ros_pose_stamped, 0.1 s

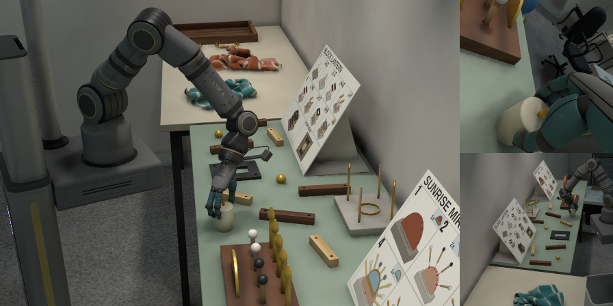R 259 -299 52, 0 0 -100, -86 -50 0, 42, tips 13 13 104, 18 67 105, 3 67 105. Base. Camera -275 -1565 836, 36 83 -42, 91 -41 -3
pose: {position: {x: 0.2591, y: -0.2988, z: 0.0520}, orientation: {x: -0.867, y: 0.498, z: 0.000, w: 0.000}}
gripper: {position: 0.0415}
thumb: {thumb_x: 0.0127, thumb_y: 0.0126, thumb_z: 0.1043}
index: {index_x: 0.0181, index_y: 0.0666, index_z: 0.1051}
middle: {middle_x: 0.0032, middle_y: 0.0668, middle_z: 0.1047}
base: {forward: 0.0000, left: 0.0000, turn_left: 0.000}

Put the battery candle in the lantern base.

pose: {position: {x: 0.2588, y: -0.2988, z: 0.0568}, orientation: {x: -0.867, y: 0.498, z: 0.001, w: 0.000}}
gripper: {position: 0.0265}
thumb: {thumb_x: 0.0147, thumb_y: 0.0326, thumb_z: 0.1003}
index: {index_x: 0.0171, index_y: 0.0516, index_z: 0.1031}
middle: {middle_x: 0.0032, middle_y: 0.0578, middle_z: 0.1037}
